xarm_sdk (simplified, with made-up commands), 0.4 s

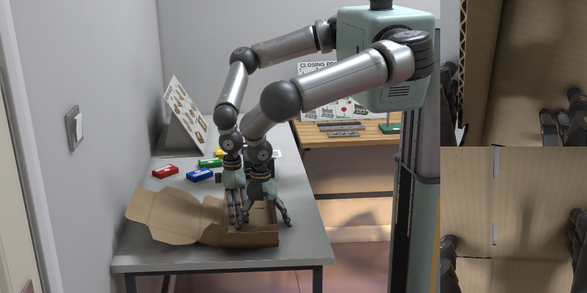R 486 -54 816, 0 2 -100, -5 100 2, 126, tips 0 -79 143, 23 73 147, 0 75 146, -23 77 145. L 413 55 818, -2 0 -100, 100 3 -2, 126, tips 0 76 145, 23 -74 147, 0 -74 147, -23 -74 146. Base. Camera 658 1470 1598, -8 -94 -34, -99 11 -6
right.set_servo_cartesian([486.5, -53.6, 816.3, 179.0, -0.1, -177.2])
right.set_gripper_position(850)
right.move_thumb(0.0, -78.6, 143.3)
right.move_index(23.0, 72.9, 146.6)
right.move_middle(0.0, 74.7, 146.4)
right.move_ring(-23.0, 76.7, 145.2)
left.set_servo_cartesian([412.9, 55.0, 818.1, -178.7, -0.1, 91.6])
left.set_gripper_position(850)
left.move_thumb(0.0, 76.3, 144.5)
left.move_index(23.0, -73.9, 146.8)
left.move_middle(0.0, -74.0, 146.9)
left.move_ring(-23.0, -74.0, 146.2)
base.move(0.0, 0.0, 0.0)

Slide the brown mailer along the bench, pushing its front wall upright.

right.set_servo_cartesian([496.2, -46.1, 806.4, 176.8, 0.0, -169.7])
right.set_gripper_position(818)
right.move_thumb(0.0, -66.9, 148.2)
right.move_index(23.0, 73.8, 146.6)
right.move_middle(0.0, 76.1, 146.6)
right.move_ring(-23.0, 74.3, 146.3)
left.set_servo_cartesian([407.4, 64.3, 812.7, -176.2, -0.7, 92.7])
left.set_gripper_position(795)
left.move_thumb(0.0, 61.2, 149.5)
left.move_index(23.0, -73.3, 146.9)
left.move_middle(0.0, -73.2, 147.2)
left.move_ring(-23.0, -73.7, 146.9)
base.move(0.0, -0.1, -0.1)
